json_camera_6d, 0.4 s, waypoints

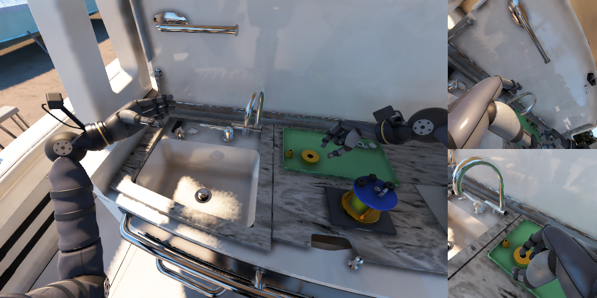R 307 0 591, -46 65 61, -9 -72 69, 14, tips 15 27 124, 15 67 125, 7 43 74, -10 40 66, -22 39 60. L -145 -94 491, 100 -6 -4, 1 66 -75, 96, tips 15 12 123, 21 -106 124, 4 -106 125, -13 -107 122, -28 -104 102. Base. Camera 543, 0 -70 -72
{"right": {"position": [0.307, 0.000, 0.591], "rotation": [-0.884, -0.263, -0.386, -0.090, -0.716, 0.693], "gripper": 0.014, "thumb": [0.015, 0.027, 0.124], "index": [0.015, 0.067, 0.125], "middle": [0.007, 0.043, 0.074], "ring": [-0.010, 0.040, 0.066], "little": [-0.022, 0.039, 0.060]}, "left": {"position": [-0.145, -0.094, 0.491], "rotation": [-0.072, -0.747, -0.661, 0.012, 0.662, -0.749], "gripper": 0.096, "thumb": [0.015, 0.012, 0.123], "index": [0.021, -0.106, 0.124], "middle": [0.004, -0.106, 0.125], "ring": [-0.013, -0.107, 0.122], "little": [-0.028, -0.104, 0.102]}, "base": [0.000, 0.000, 0.000]}

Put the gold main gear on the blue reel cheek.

{"right": {"position": [0.283, -0.007, 0.632], "rotation": [-0.769, -0.591, -0.242, 0.319, -0.684, 0.656], "gripper": 0.013, "thumb": [0.015, 0.026, 0.124], "index": [0.015, 0.066, 0.125], "middle": [0.006, 0.043, 0.074], "ring": [-0.010, 0.040, 0.066], "little": [-0.021, 0.039, 0.059]}, "left": {"position": [-0.145, -0.094, 0.491], "rotation": [-0.073, -0.746, -0.662, 0.021, 0.663, -0.749], "gripper": 0.096, "thumb": [0.015, 0.012, 0.123], "index": [0.021, -0.106, 0.124], "middle": [0.004, -0.106, 0.125], "ring": [-0.013, -0.107, 0.122], "little": [-0.028, -0.104, 0.102]}, "base": [0.000, 0.000, -0.001]}
